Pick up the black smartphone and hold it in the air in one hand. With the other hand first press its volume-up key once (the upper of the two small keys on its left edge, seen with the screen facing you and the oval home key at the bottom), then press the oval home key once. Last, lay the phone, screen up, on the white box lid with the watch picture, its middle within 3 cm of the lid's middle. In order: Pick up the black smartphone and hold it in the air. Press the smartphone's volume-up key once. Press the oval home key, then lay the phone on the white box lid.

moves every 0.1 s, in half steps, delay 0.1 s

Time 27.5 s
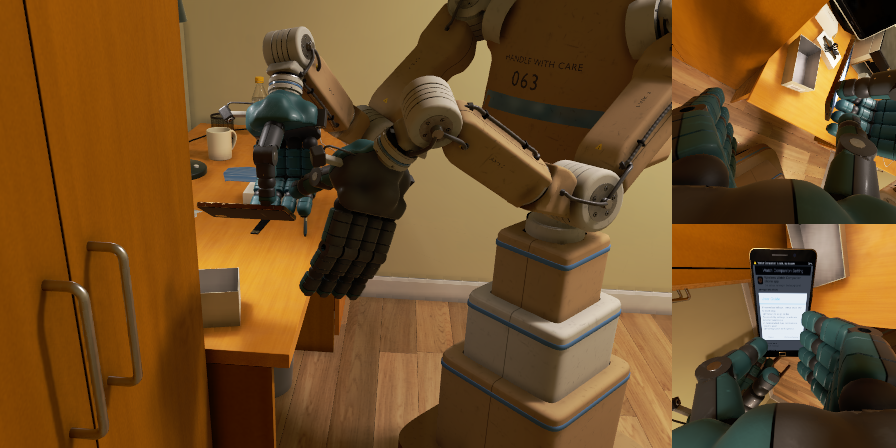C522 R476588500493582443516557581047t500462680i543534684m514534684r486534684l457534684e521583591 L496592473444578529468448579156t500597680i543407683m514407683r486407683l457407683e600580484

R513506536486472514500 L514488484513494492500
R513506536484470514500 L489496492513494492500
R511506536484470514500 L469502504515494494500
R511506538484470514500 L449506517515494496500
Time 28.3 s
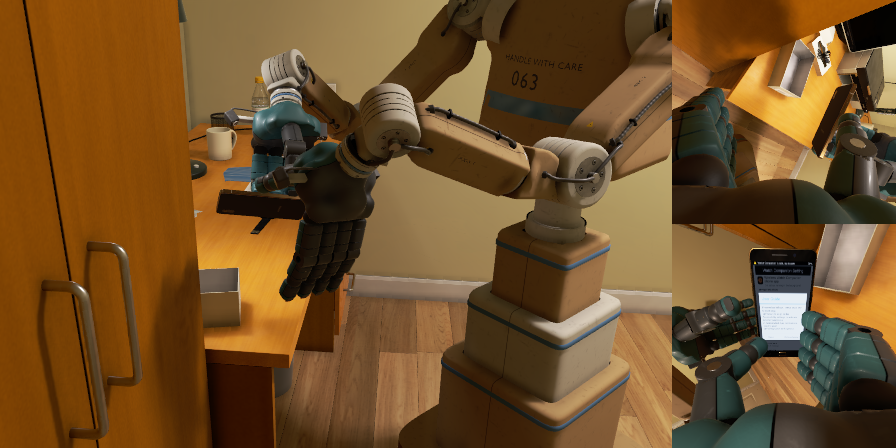C522 R480592515507567426470572563047t500462680i543534684m514534684r486534684l457534684e522586622 L480596479448575542458435564156t500597680i543407683m514407683r486407683l457407683e589568482

R510498514497492504500 L479494505513506496500
hold
L505492497
L506496501
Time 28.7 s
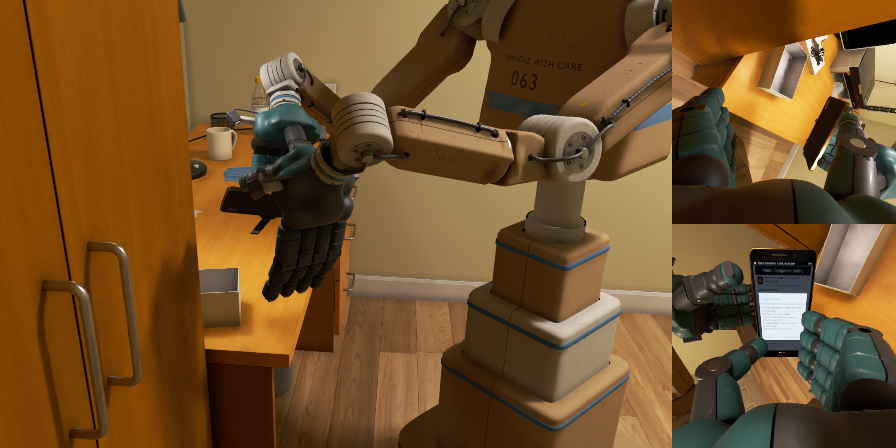C522 R481592517508566426467572561047t500462680i543534684m514534684r486534684l457534684e522586624 L477595479451573548458433561156t500597680i543407683m514407683r486407683l457407683e586561480

hold
R502496502
hold
L506496501
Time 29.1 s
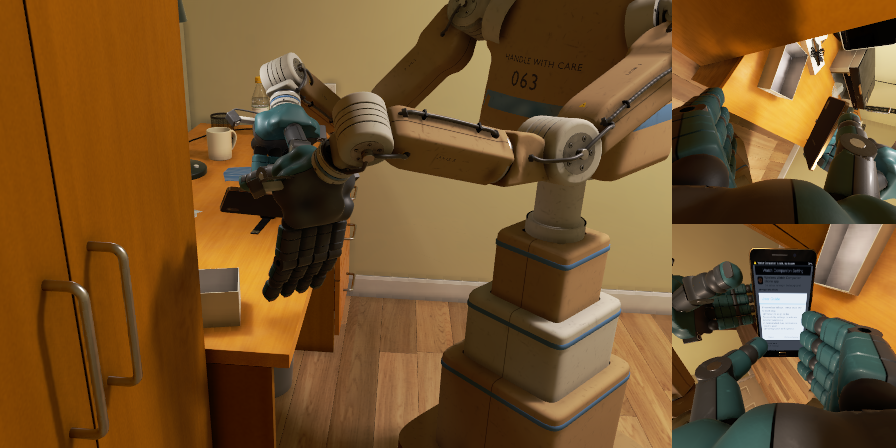C522 R481592517508566426467572561047t500462680i543534684m514534684r486534684l457534684e522586624 L476595480451573547458433561156t500597680i543407683m514407683r486407683l457407683e586561480

hold
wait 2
L506498503
L503500505
L503502506
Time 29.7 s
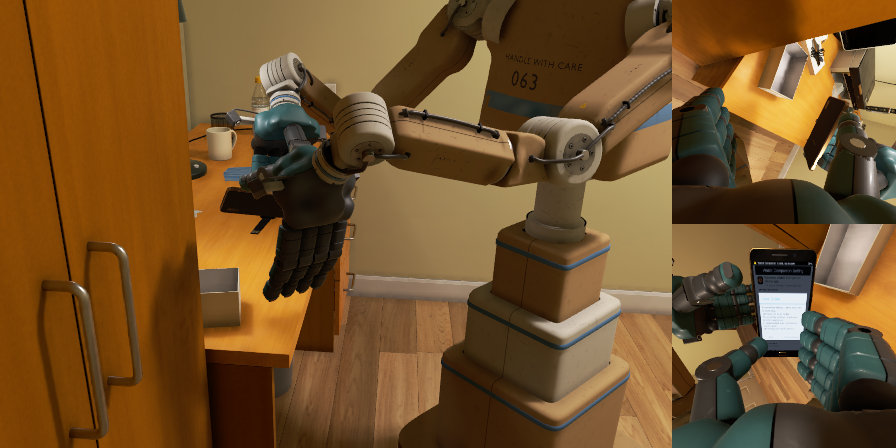C522 R481592517508566426467572561047t500462680i543534684m514534684r486534684l457534684e522586624 L477595480451573547458433561156t500597680i543407683m514407683r486407683l457407683e586561480

L503502508
L503504508
L501504508
L501504508
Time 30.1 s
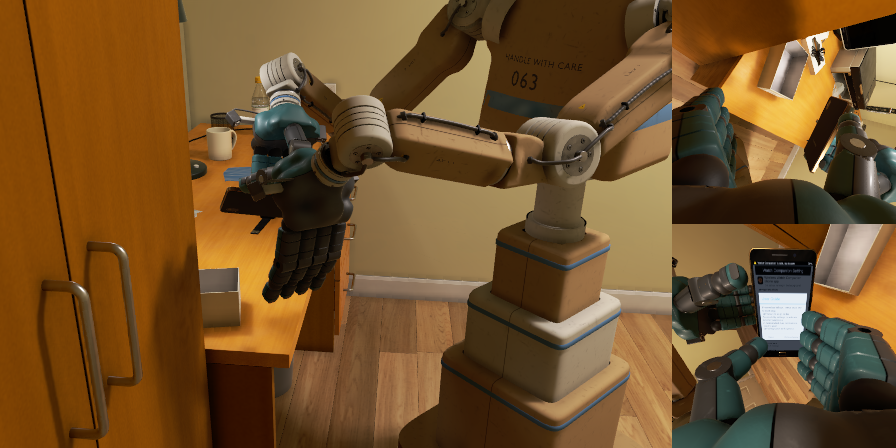C522 R481592517508566426467572561047t500462680i543534684m514534684r486534684l457534684e522586624 L476597481451573547458433561156t500597680i543407683m514407683r486407683l457407683e586562481

L501504506
L503504506
L503504508
L501504510
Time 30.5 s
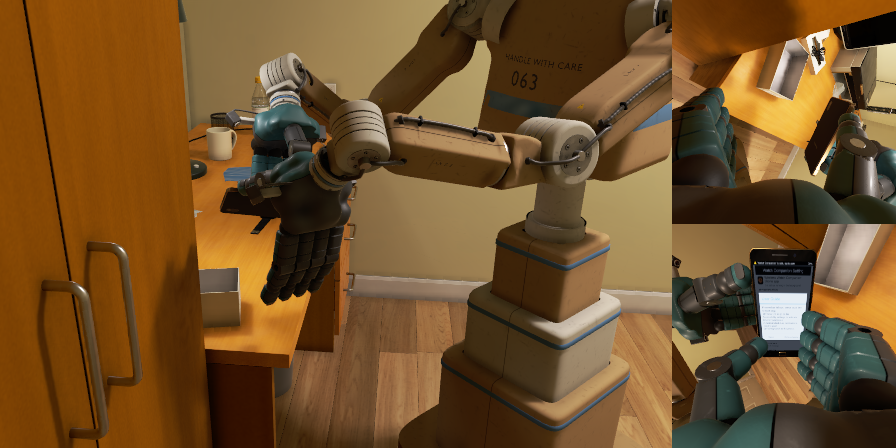C522 R481593517508567426468572561047t500462680i543535684m514535684r486535684l457534684e522586624 L475598482451573547458432561156t500597680i543407683m514407683r486407683l457407683e586562482

L501506510
R504496501500500502500 L506494501500500500500t500499501
R504494499 Lt500498501
hold
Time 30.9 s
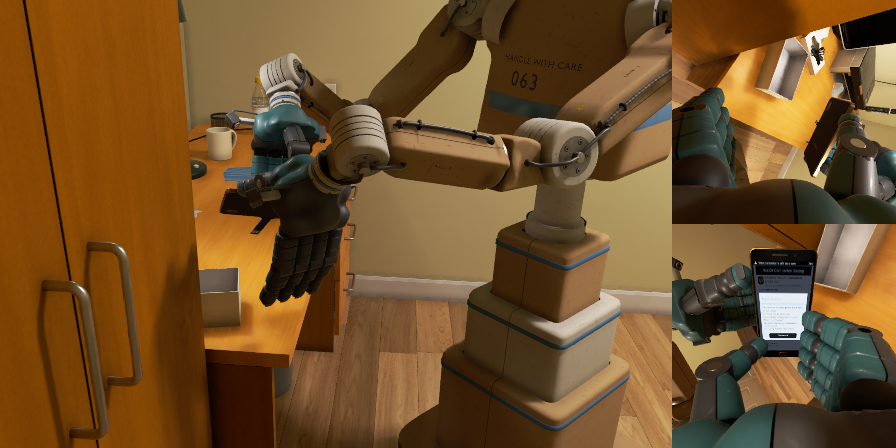C522 R481593517508567426469572562047t500462680i543535684m514535684r486535684l457535684e522586624 L475599482450572548459431560156t500597680i543407683m514407683r486407683l457407683e586562482

hold
hold
hold
L509490495498500498500
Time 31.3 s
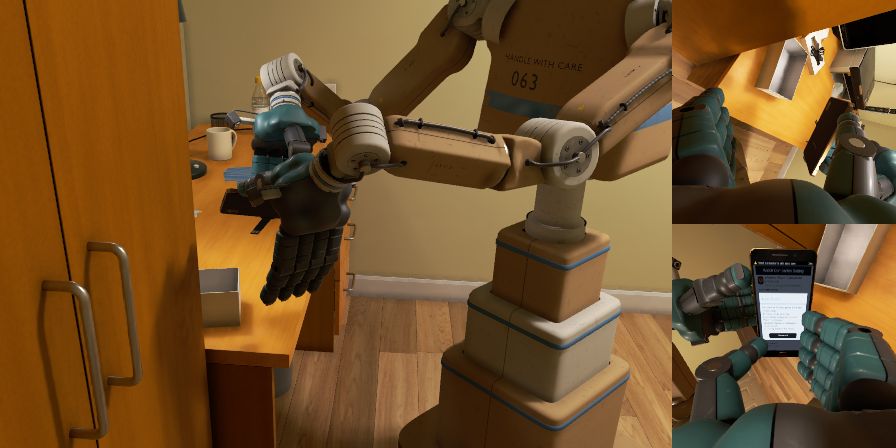C522 R481593517508567426468572562047t500462680i543535684m514535684r486535684l457535684e522586624 L475598483450572548458432560156t500596680i543407683m514407683r486407683l457407683e586562482

L514484490
L516480488
L517484492t500501500
L513488496
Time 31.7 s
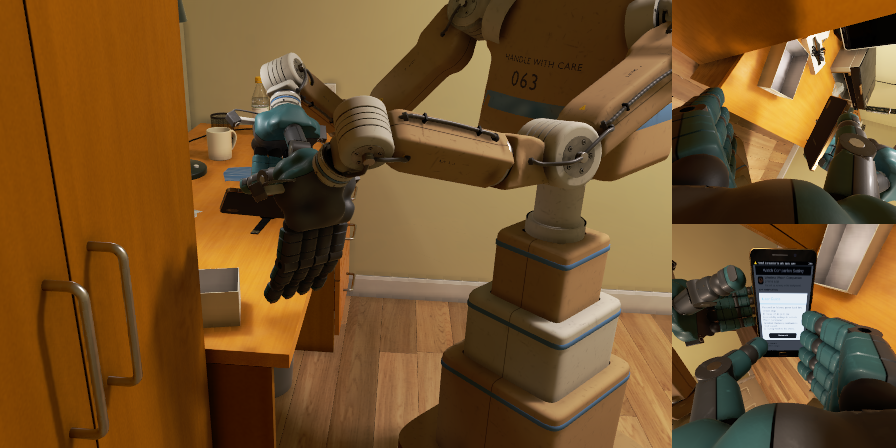C522 R481593517508567426468572562047t500462680i543535684m514535684r486535684l457535684e522586624 L477596480451573547458433561156t500596681i543407683m514407683r486407683l457407683e587562480

L508494499
hold
hold
R501494494503506496500 L516494498496502501500
R500490484507514495500 L531492492492502503500
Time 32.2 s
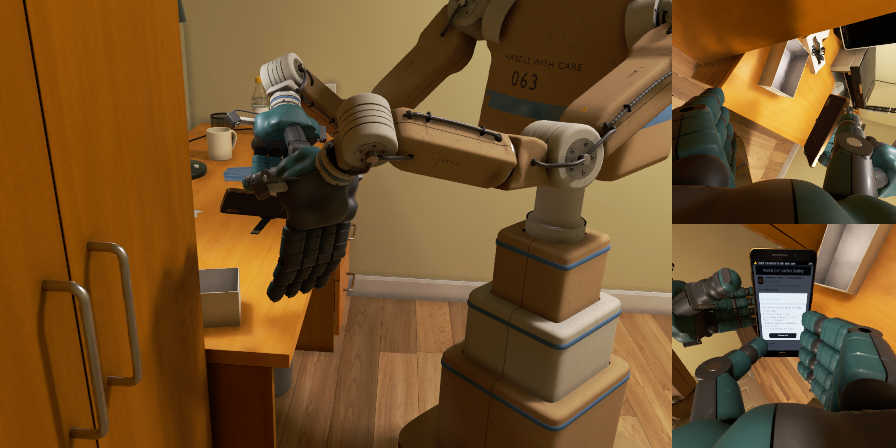C522 R481593517508567426468572562047t500462680i543535684m514535684r486535684l457535684e522586623 L478595480451574547458433561156t500597680i543407683m514407683r486407683l457407683e587564480

R500486474509520491500 L551490481488502502500
R500484468514524490500 L565486471485504504500
R497484465514526490500 L565484467485504506500
R495484465514526490500 L561484470485506506500
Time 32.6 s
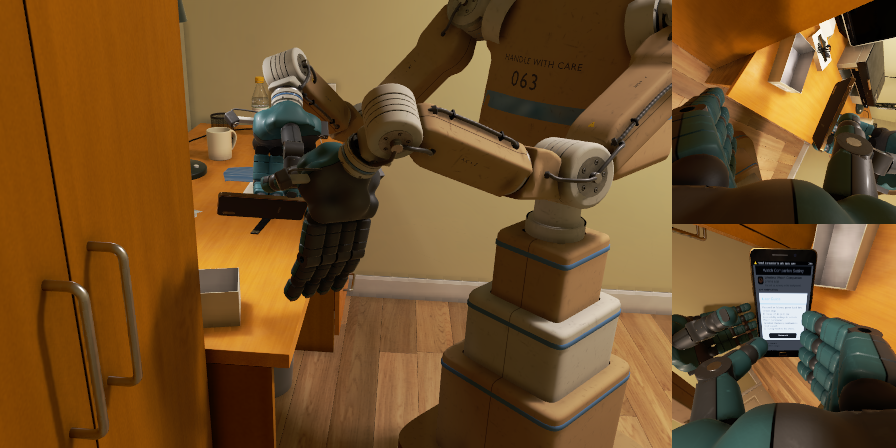C522 R480591511502573431484568571047t500462680i543535684m514535684r486535684l457535684e522587611 L489593475450577540461438568156t500597680i543407683m514407683r486407683l457407683e595573479

R494486467514526488500 L549484480485506506500
R492484467514526488500 L535486493485506506500
R490486466514526490500 L515494506487506508500
R491486464514526490500 L498504516487506508500
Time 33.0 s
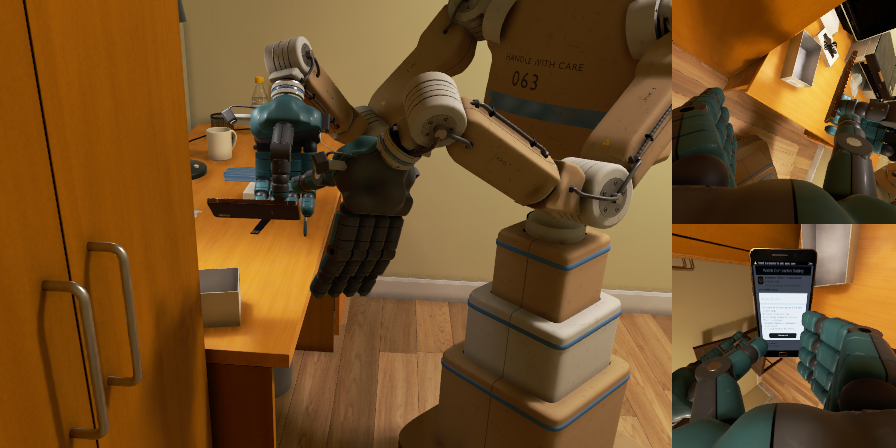C522 R477589504496579439505561579047t500462680i543535684m514535684r486535684l457535684e521584596 L497591471447578533466445576156t500597680i543407683m514407683r486407683l457407683e600579481

R492488467513524492500 L479512517489504509500
R494488471511520493500 L469518518491504509500
R497490481507516495500 L468518512493502505500
R500490488505510497500 L475514507495500503500
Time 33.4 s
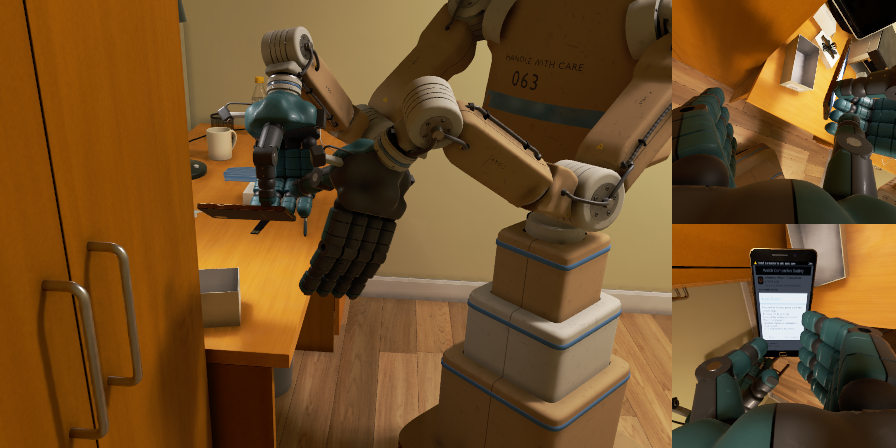C522 R475588497493585448523552582047t500462680i543535684m514535684r486535684l457535684e521580585 L492595475443577529472449581156t500597680i543407683m514407683r486407683l457407683e598580486

L488504502497500504500
R502494498 L500500502
hold
hold
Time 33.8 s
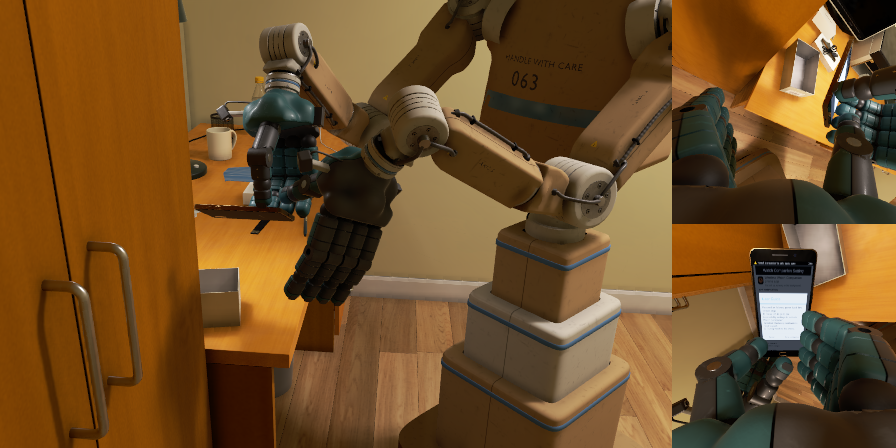C522 R475587496492586449526551582047t500462680i543535684m514535684r486535684l457535684e521580583 L489596475442577528473450582156t500597680i543407683m514407683r486407683l457407683e598580487

hold
hold
hold
L502496500
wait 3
